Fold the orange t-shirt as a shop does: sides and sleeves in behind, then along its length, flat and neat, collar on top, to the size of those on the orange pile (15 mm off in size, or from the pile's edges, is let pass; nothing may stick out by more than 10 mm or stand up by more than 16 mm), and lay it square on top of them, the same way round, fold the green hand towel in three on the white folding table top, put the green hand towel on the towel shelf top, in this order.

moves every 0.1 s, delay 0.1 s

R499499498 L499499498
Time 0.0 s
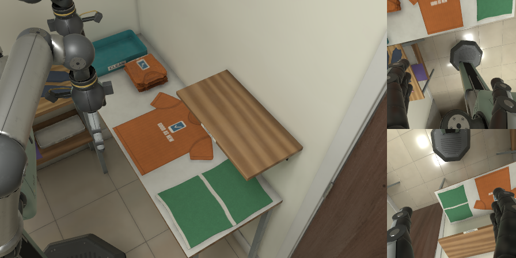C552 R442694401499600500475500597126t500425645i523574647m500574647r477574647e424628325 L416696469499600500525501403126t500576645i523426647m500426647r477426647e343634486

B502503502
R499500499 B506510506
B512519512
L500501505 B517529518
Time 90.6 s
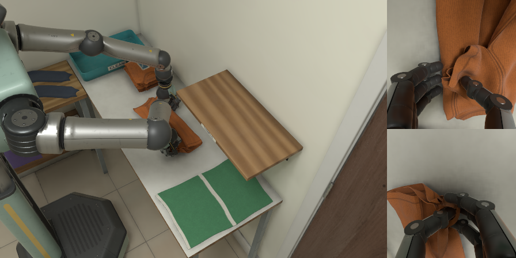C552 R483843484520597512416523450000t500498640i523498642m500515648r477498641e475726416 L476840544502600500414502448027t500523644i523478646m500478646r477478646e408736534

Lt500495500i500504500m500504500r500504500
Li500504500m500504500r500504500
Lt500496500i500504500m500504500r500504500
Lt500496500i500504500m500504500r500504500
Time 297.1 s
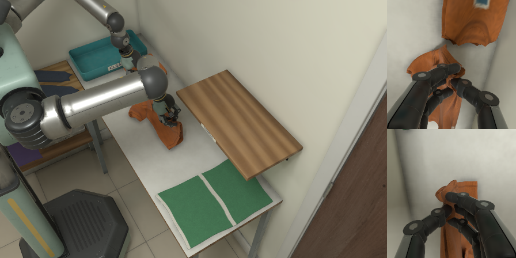C552 R483812500529596498418524448000t500492644i523500644m500510648r477498645e473698442 L444805563522597513583475550003t500507644i523504644m500487647r477498645e375696587

R500502498 L501507500
R500503498 L501508500
R500503498 L501508500
R500504499 L501509499
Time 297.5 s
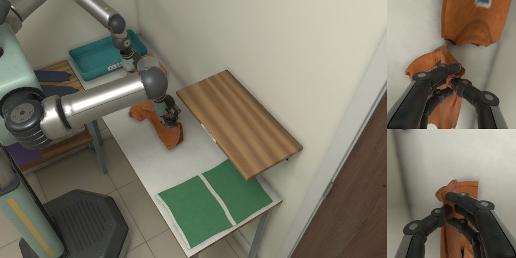C552 R483813500529596498418524448000t500492644i523500644m500510648r477498645e473699442 L445807563522597513583475550003t500507644i523504644m500487647r477498645e376698586

R500504499 L500509499
R499505498 L499509499
R498506497501500500500 L498510499501500499500
R497507497502501500500 L498510498
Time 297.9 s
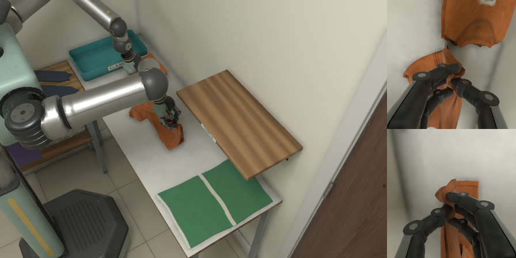C552 R483815500529596498418524448000t500492644i523500644m500510648r477498645e473701442 L446812563522597513583475550003t500507644i523504644m500487647r477498645e377700586

R494508495503501499500 L496510496501501498500
R492508493503500499500 L494510495
R491508493503500500500 L493510495501501499500
R490509494503501500500 L493509495502501499500
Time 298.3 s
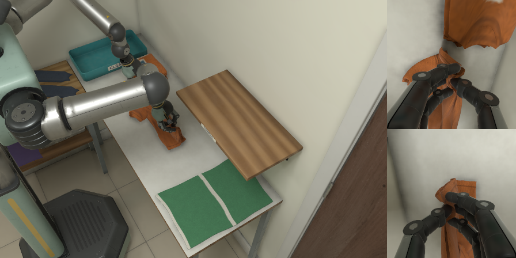C552 R481819498530596501418526450000t500492644i523500644m500510648r477498645e474703440 L444817562524596514583472549003t500507644i523504644m500487647r477498645e377704586

R491509493502501499500 L492509494e498514502
R491507494502500499500 L492508495501500498500e495514504
R492507495503500499500e501504497 L492508496501500498500e496510503
R492506495 L493507496501501498500
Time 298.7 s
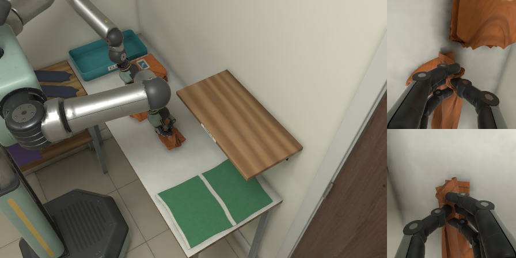C552 R478823496530595505418529451000t500492644i523500644m500510648r477498645e475706438 L441821560526595515583470547003t500507644i523504644m500487647r477498645e376708587

R493506494502500500500 L493506495
R492507494503500500500 L492507495501500499500
R493505495 L494505496
R494504495502500499500e502510493 L494504496501500499500
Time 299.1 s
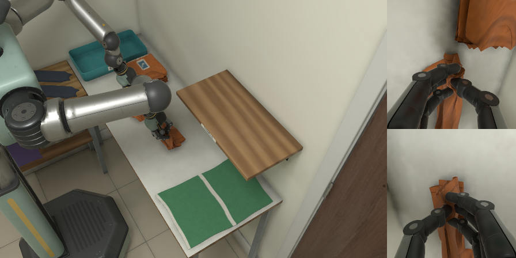C552 R474826494531595508418531452000t500492644i523500644m500510648r477498645e475708436 L438825558528595516582468546003t500507644i523504644m500487647r477498645e374711588

R494504496e503514491 L494503496501501499500
R495503496501500500500e502513491 L495503496
R497501497e501507495 L497501497
Re500501500
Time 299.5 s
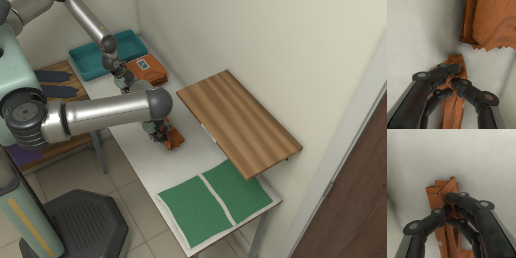C552 R472828492531594510418532453000t500492644i523500644m500510648r477498645e476712433 L436826557529594517583466545003t500507644i523504644m500487647r477498645e374712588

hold
R500499500
hold
hold
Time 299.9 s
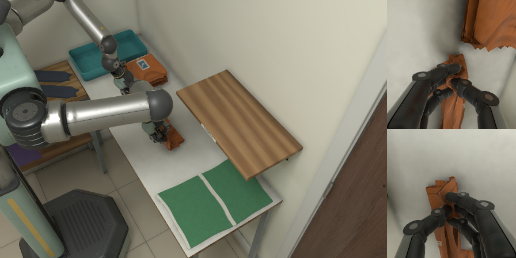C552 R472828492531594510418532453000t500492644i523500644m500510648r477498645e476712433 L436827557529594517583466545003t500507644i523504644m500487647r477498645e374712588

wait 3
R498497499 L498498499
R497495498501500500500 L497496498
R497493497 L496493498
R497492497 L496492497
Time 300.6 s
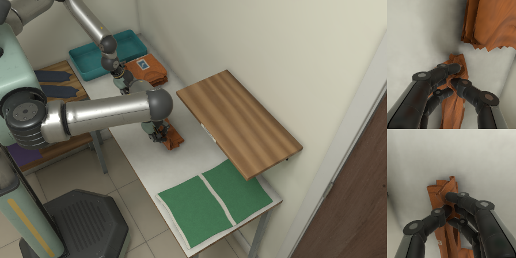C552 R472827492531594511418532453000t500492644i523500644m500510648r477498645e476712432 L436826557529594517582466545003t500507644i523504644m500487647r477498645e374712588

R497492497 L496492497
R496492497 L495492498
R496491497501500500500 L496492498
R496491497 L496492497
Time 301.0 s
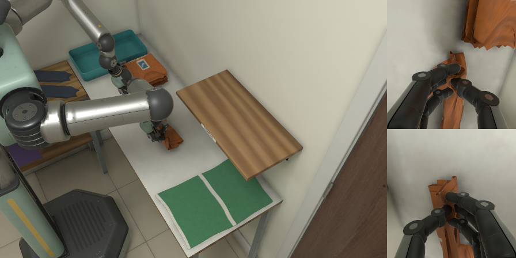C552 R470825491531594511418532453000t500492644i523500644m500510648r477498645e477710431 L434823556529594517583466545003t500507644i523504644m500487647r477498645e372710589

R497493497 L496493497
R497495498 L497495498
R498497499 L498497499
hold
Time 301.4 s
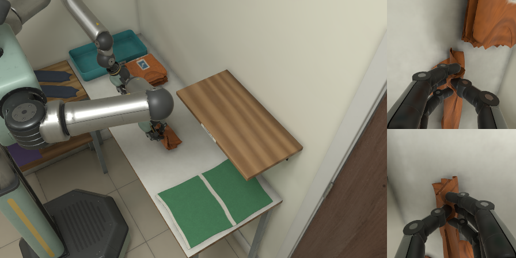C552 R469821490531594512418533454000t500492644i523500644m500510648r477498645e477708430 L433820555529594517583466545003t500507644i523504644m500487647r477498645e372709589

hold
hold
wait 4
L503499501
R500499499501501501500 L507499502500501500500
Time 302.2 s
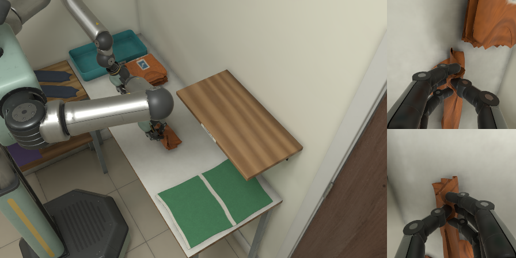C552 R469821490531594512418533454000t500492644i523500644m500510648r477498645e477708430 L432820555529594517583466545003t500507644i523504644m500487647r477498645e371709589

L509500503500502501500
R501500499500501500500 L509501504
R501501499500502500500 L509501504500502501500
R500501500501502500500 L508501503500502501500
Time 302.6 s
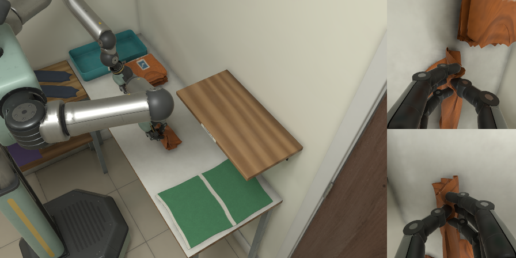C552 R469821490530594512417532455000t500492644i523500644m500510648r477498645e477708429 L436821557529594517584467544003t500507644i523504644m500487647r477498645e373709589

R500501500501502500500 L507501503501502501500
R500502499 L505502502501502501500
R501503499501501500500 L502504500500502501500
R501505499 L499506499500501500500
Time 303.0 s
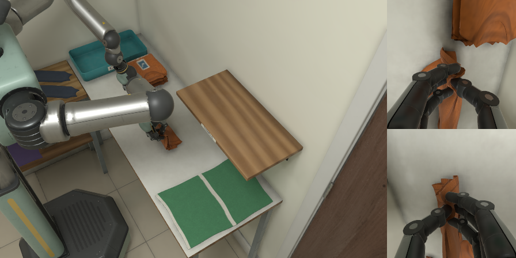C552 R470822491531594512416533457000t500492644i523500644m500510648r477498645e477709430 L440822558527595516586468541003t500507644i523504644m500487647r477498645e375709588

R501508500502500499500 L497509499501500499500
R500510500502499498500 L496511498501499498500e503506498
R500510499 L495511497501499498500
R499511499501499499500 L494511497501499498500
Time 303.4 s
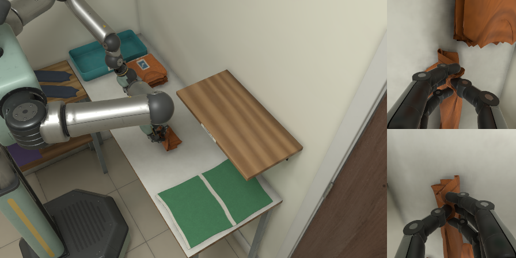C552 R471826491532594514416535458000t500492644i523500644m500510648r477498645e477712429 L439826558528595517586467540002t500507644i523504644m500487647r477498645e376711587

R498511498502499499500 L492511497501499498500
R497509498502499499500 L492510497501498498500e494514503
R495509497501499499500 L492508496501498497500e492515503
R494509497501499499500 L491508495e492514503
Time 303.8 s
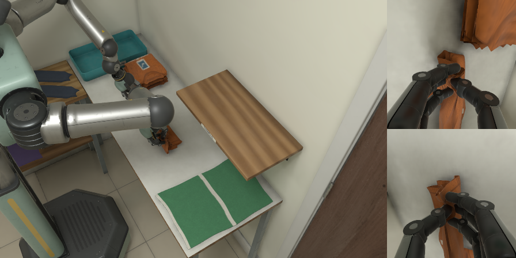C552 R470831490533593516417537457000t500492644i523500644m500510648r477498645e477715428 L437831557531593518584464542003t500507644i523504644m500487647r477498645e374716588

R494508496501499499500 L491507495501499498500
R494508495502499499500e500510494 L491507496501499498500
R494508495502499499500e499514492 L492507495501499498500
R494507495501499498500e499515493 L492506494501499498500
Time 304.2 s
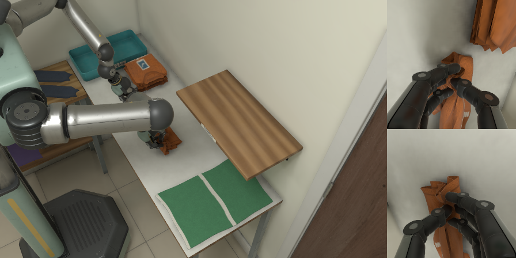C552 R468834490534592518418538457000t500492644i523500644m500510648r477498645e477719428 L433834555533592520582462543003t500507644i523504644m500487647r477498645e371720588

R494505496501499498500 L492505495501499498500
R494505496502500498500 L492505496501499498500
R494505496502500499500 L493504496501500498500e495508501
R494504496501499499500 L493504496501500498500e492511501
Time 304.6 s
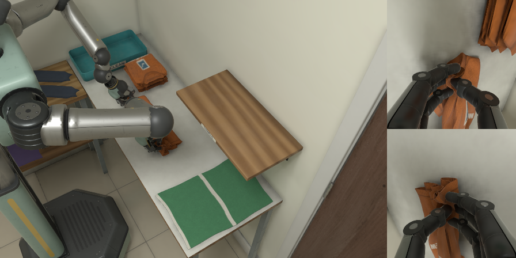C552 R465838488536591520420541457000t500492644i523500644m500510648r477498645e476724425 L430837553536591521580458543003t500507644i523504644m500487647r477498645e370723588

R495503496501499499500 L494503496e493509501
R495503497501500499500e499509494 L495502497e493509501
R497502498501500499500 L497501498500500499500
hold
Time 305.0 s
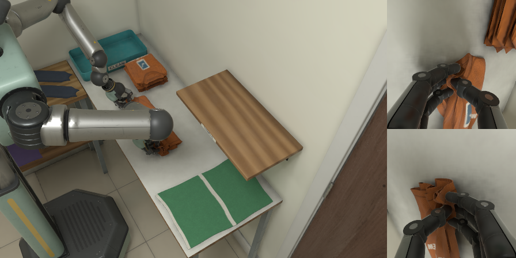C552 R463840487537590522421543457000t500492644i523500644m500510648r477498645e476726424 L428838552537590522579457543002t500507644i523504644m500487647r477498645e367727589

hold
R500499499
hold
R499499499 L499499499
R498499498 L497499498
R497499498 L496499498
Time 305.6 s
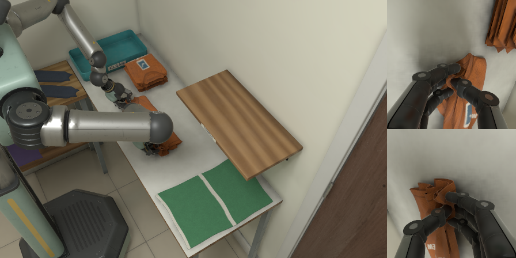C552 R463840486538590522421544457000t500492644i523500644m500510648r477498645e476727423 L427839552538590522579456543002t500507644i523504644m500487647r477498645e366727589

R496499497 L494500497501499500500
R495499496500499499500 L493500496
R495500495 L493499496500499499500
R495500495 L492499497
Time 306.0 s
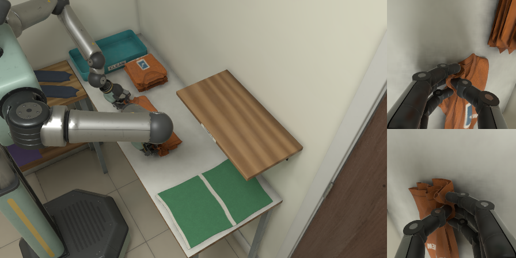C552 R462840486538590523422544456000t500492644i523500644m500510648r477498645e476727423 L425839551538590523578456544002t500507644i523504644m500487647r477498645e366728589

R495499496500500499500 L492499497
R495499496 L493499496500500499500
R496500496 L494500496
R497500497 L495500497
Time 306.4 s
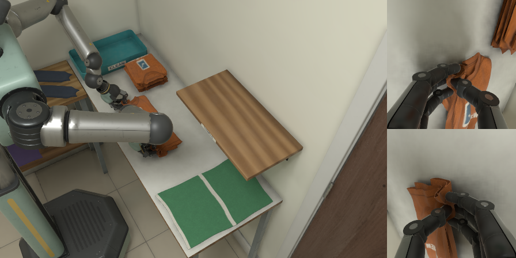C552 R460840484539589523422545456000t500492644i523500644m500510648r477498645e476728423 L422839549539589523578455544003t500507644i523504644m500487647r477498645e364729590

R498499498 L497499499
hold
hold
hold
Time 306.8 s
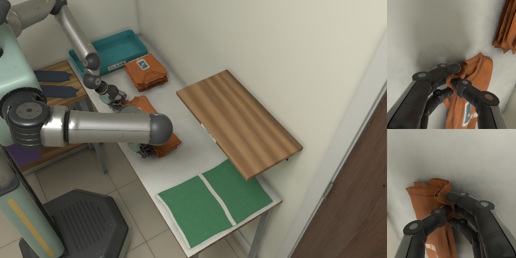C552 R459840483539589523422545456000t500492644i523500644m500510648r477498645e476728423 L421839549539589523578455544003t500507644i523504644m500487647r477498645e363729590

Rt500506497i500502501m500493497r500501500 Lt500494497i500498501m500505499r500501500
R500499499t500494499i500514502m500504499r500513502 Lt500506500i500485503m500496500r500489502
R500499499500499500500t500481501i500523503m500515500r500526502 Lt500520501i500471503m500487500r500477502
Rt500477501i500526502m500519500r500521501 Lt500524501i500470502m500484500r500480501
Rt500481501m500516500r500517500 Li500479500m500487500r500483500
Ri500510500r500512500 Lr500490500
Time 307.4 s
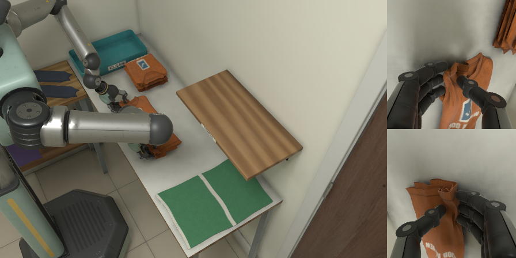C552 R459840483539589523423545455025t500479645i523520647m500522647r477518647e476728422 L421839549539589523578455544027t500521645i523481647m500477647r477480647e363729590

hold
hold
hold
hold
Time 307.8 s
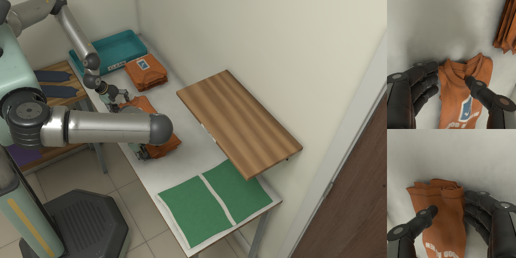C552 R459840483539589523423545455045t500468645i523529647m500530647r477530647e476728422 L421839549539589523578455544044t500532645i523470647m500470647r477471647e363729590

hold
hold
hold
R499498499 L499499499
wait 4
R500498500
hold
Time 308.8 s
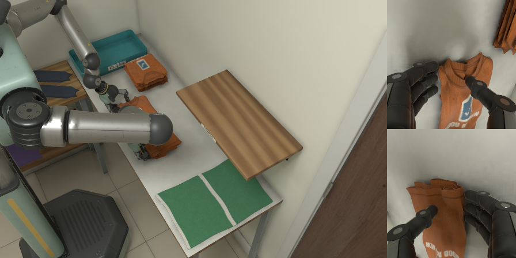C552 R459839483539589523423545455045t500468645i523530647m500530647r477530647e476728422 L421839549539589523578455544044t500532645i523470647m500470647r477471647e363729590

hold
hold
R499499499
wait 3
R496496497 L496495497
R492492495499500501500 L493491495500500501500
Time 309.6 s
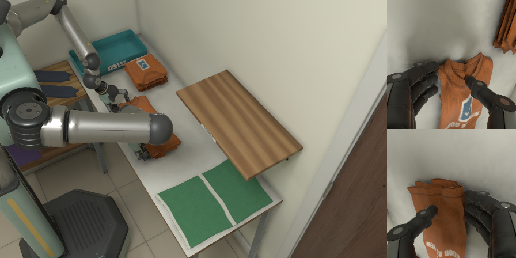C552 R459839483539589523423545455045t500468645i523530647m500530647r477530647e476728422 L421838549539589523578455544044t500532645i523470647m500470647r477471647e363729590

R491489494 L491489494499500502500
R492487495499500502500 L492487494498500503500
R494483497497501505500 L496483496497500505500
R497480500495501508500 L500480498496500508500
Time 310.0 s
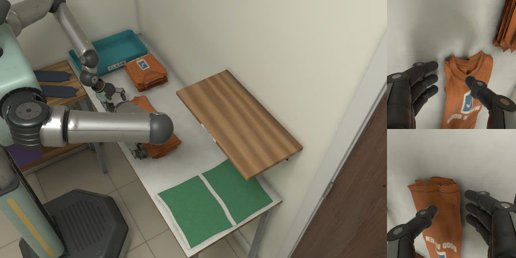C552 R456834481536591521421542455045t500468645i523530647m500530647r477530647e476726422 L418833547536591521579459545044t500532645i523470647m500470647r477471647e362727591

R499477502494501510500 L502478498494501510500
R499477503494502510500 L502478497494501510500e511479499
R499477505494502509500 L503478498495501510500
R501480507495502507500 L506480499495501509500
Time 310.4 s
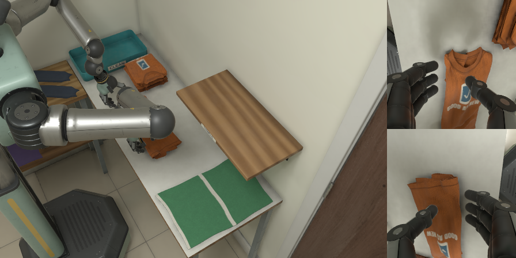C552 R455825482523597513415526454045t500468645i523530647m500530647r477530647e478719421 L418824546523597513585474546044t500532645i523470647m500470647r477471647e365720591

R504482510495502505500 L510482501495502508500
R506484513495502505500 L513484502496502507500
R509485516495502504500e498487516 L514486504496501507500
R510487517496501504500e497489516 L516486505496501506500
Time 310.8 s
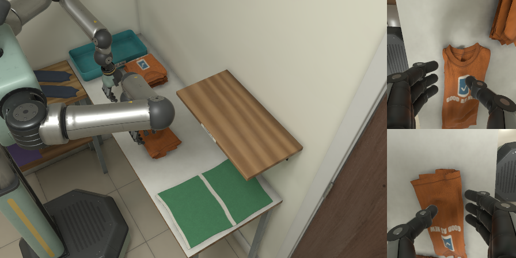C552 R457817487515599505412515455045t500468645i523530647m500530647r477530647e478713425 L422817547511599506588487546044t500532645i523470647m500470647r477471647e369713590

R510488518496501504500e497493515 L517488505496502506500
R510491516497502504500e497495516 L516491504497502505500
R509494513497502503500 L513493504498501504500
R508494511498501502500 L511494503498501503500
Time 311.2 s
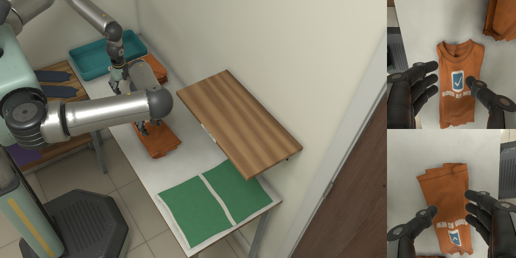C552 R462813495509600499410507456045t500468645i523530647m500530647r477530647e476709432 L429813549503600501590497544044t500532645i523470647m500470647r477471647e374710588

R504497506 L506496501499500502500
hold
L500499499
hold
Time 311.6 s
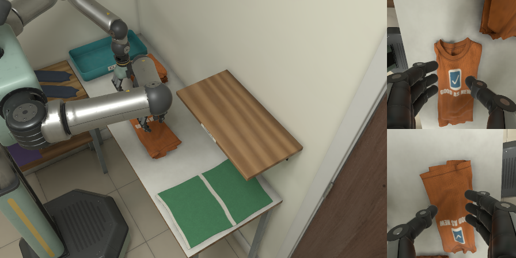C552 R464812497507600498410506456045t500468645i523530647m500530647r477530647e476708435 L432812550500600500590500544044t500532645i523470647m500470647r477471647e376709587

R499499499t500499500i500502500m500501500r500501500 Lt500501500i500499500m500499500r500498500
R498499503t500495500i500505500m500504500r500505500 L499500500t500504500i500495500m500495500r500495500
R496499506500499501500t500492500i500508500m500508500r500508500 L499501501t500508500i500492500m500492500r500492500
R494500509t500489500i500510500m500510500r500510500 L499501502t500510500i500490500m500490500r500490500
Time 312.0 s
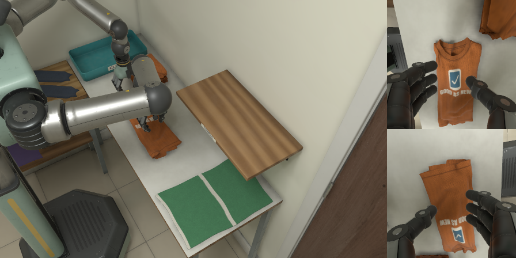C552 R463812498507600498410506456047t500467645i523531647m500531647r477531647e475708435 L432812550500600500590500544046t500533645i523469647m500469647r477469647e376709587

R493500512t500488500i500512500m500511500r500511500 L500502502500499500500t500512500i500489500m500489500r500488500
R493501513501499500500t500488500i500512500m500512500r500512500 L500503502t500512500i500488500m500489500r500488500
R493502514501499501500t500490500i500510500m500510500r500510500 L500503503500499500500t500511500i500490500m500490500r500490500
R492502515501499501500 L500504503499499499500
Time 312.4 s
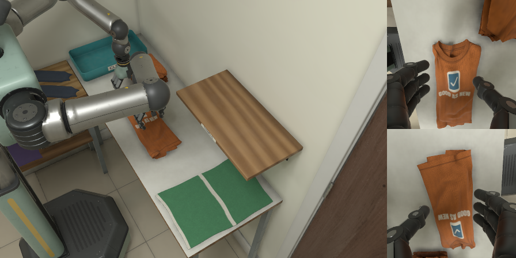C552 R460813504506600498411505455075t500453645i523546647m500546647r477546647e474709440 L432814551500600500589500545074t500546646i523454647m500455647r477454647e376710587

R492502516501499501500i500503499 L499505503499499499500
R491504517501499501500i500501499 L499506503500499500500
R491505517501499502500 L500506503500498500500
R492506516501498502500 L500507503
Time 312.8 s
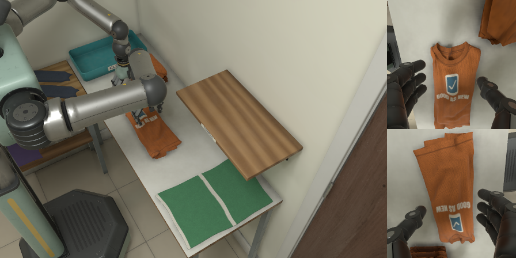C552 R457815511504600500411503454084t500449645i523550647m500550647r477550647e471711446 L432816553500600499589500546084t500551645i523450647m500450647r477450647e375711587

R492507516501498501500 L500508503500499499500
R492508516501499501500 L500509503500499499500
R492509515501499501500 L500509503499498500500
R493509514501498501500 L500509503499498500500
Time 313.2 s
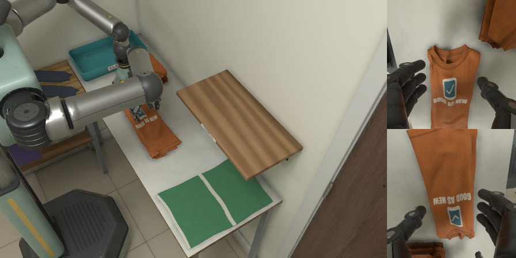C552 R454818519502600501412502452084t500449645i523550646m500550647r477550647e468714453 L433820555501600498588500548084t500552645i523450647m500450647r477450647e374714588

R493510513501498502500 L500510502
R494510511501498502500 L500511502500498499500
R494511511 L500511501
R496511510501499501500 L500510501
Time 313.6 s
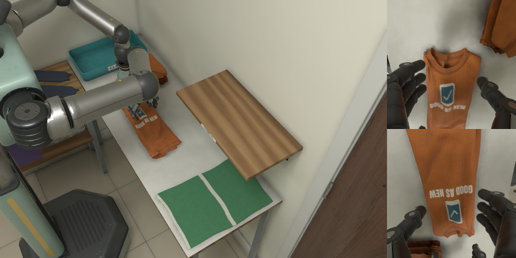C552 R451823525499600502414500449084t500449645i523550646m500550647r477550647e464718458 L433825556502600497586500551084t500552645i523450647m500450647r477450647e374717587

R495512508 L500511501500499500500
R496514507 L500512501
R496515507 L500512500
R497517506 L500513500e505505496
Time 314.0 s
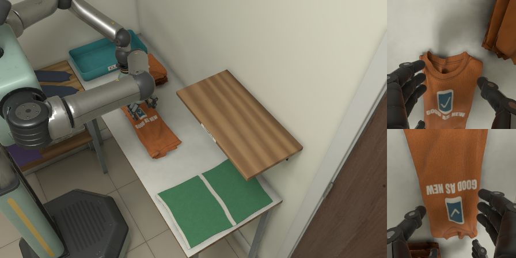C552 R449829529498600502414499449084t500449645i523550646m500550647r477550647e461722462 L433831557502600497586500552084t500552645i523450647m500450647r477450647e375720587

R497517504 L500513500
R498515502 L500511500
R499513500 L499510499
R500512499 L499509499
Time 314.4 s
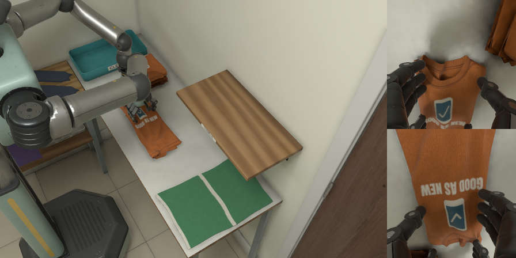C552 R448836532498600502414499449084t500449645i523550646m500550647r477550647e457726466 L434836557502600497586500552084t500552645i523450647m500450647r477450647e376722586

R499511499 L499508499
R500508499 L500507499
R499506499 L500505499
hold
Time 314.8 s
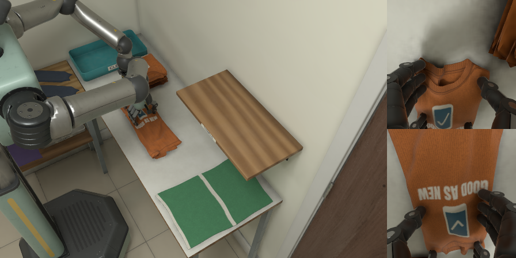C552 R448841532498600502414500449084t500449645i523550646m500550647r477550647e455730466 L433840557502600497586500552084t500552645i523450647m500450647r477450647e377725585

R500500498 L499500499
hold
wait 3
R499500499 L499500499
L500501499
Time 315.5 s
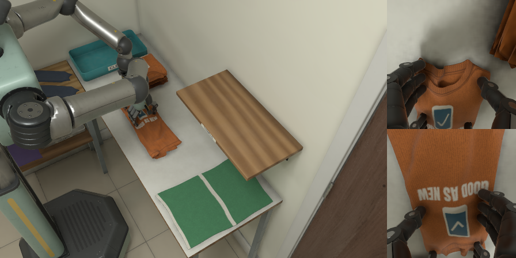C552 R448842532498600502414500449084t500449645i523550646m500550647r477550647e455730466 L433841558502600497586500552084t500552645i523450647m500450647r477450647e377725585

L500501499
R500500499 L500501498
R500501499
L499501499
